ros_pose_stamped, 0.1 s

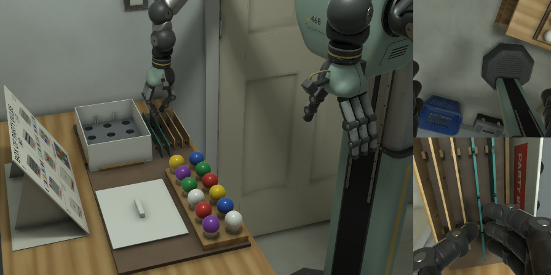R 336 -526 114, 10 -3 -99, 96 -26 10, 6, tips 0 -13 145, 23 11 146, 0 11 146, -23 11 146. L 397 295 446, 0 0 -100, 0 -100 0, 126, tips 0 76 145, 23 -74 147, 0 -74 147, -23 -74 147. Base. Camera 1146 987 1014, -47 -72 -51, -84 55 0
right_pose: {position: {x: 0.3358, y: -0.5261, z: 0.1143}, orientation: {x: 0.792, y: 0.608, z: 0.031, w: 0.042}}
right_gripper: {position: 0.0059}
right_thumb: {thumb_x: 0.0000, thumb_y: -0.0128, thumb_z: 0.1448}
right_index: {index_x: 0.0230, index_y: 0.0107, index_z: 0.1462}
right_middle: {middle_x: 0.0000, middle_y: 0.0107, middle_z: 0.1462}
right_ring: {ring_x: -0.0230, ring_y: 0.0107, ring_z: 0.1462}
left_pose: {position: {x: 0.3967, y: 0.2947, z: 0.4463}, orientation: {x: -1.000, y: -0.001, z: 0.002, w: 0.002}}
left_gripper: {position: 0.1261}
left_thumb: {thumb_x: 0.0000, thumb_y: 0.0757, thumb_z: 0.1449}
left_index: {index_x: 0.0230, index_y: -0.0740, index_z: 0.1466}
left_middle: {middle_x: 0.0000, middle_y: -0.0740, middle_z: 0.1466}
left_ring: {ring_x: -0.0230, ring_y: -0.0740, ring_z: 0.1466}
base: {forward: 0.0000, left: 0.0000, turn_left: 0.000}

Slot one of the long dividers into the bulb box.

right_pose: {position: {x: 0.3398, y: -0.5246, z: 0.0981}, orientation: {x: 0.790, y: 0.611, z: 0.036, w: 0.042}}
right_gripper: {position: 0.0065}
right_thumb: {thumb_x: 0.0000, thumb_y: -0.0124, thumb_z: 0.1444}
right_index: {index_x: 0.0230, index_y: 0.0112, index_z: 0.1464}
right_middle: {middle_x: 0.0000, middle_y: 0.0112, middle_z: 0.1464}
right_ring: {ring_x: -0.0230, ring_y: 0.0112, ring_z: 0.1464}
left_pose: {position: {x: 0.3964, y: 0.2948, z: 0.4467}, orientation: {x: -1.000, y: 0.000, z: 0.002, w: 0.002}}
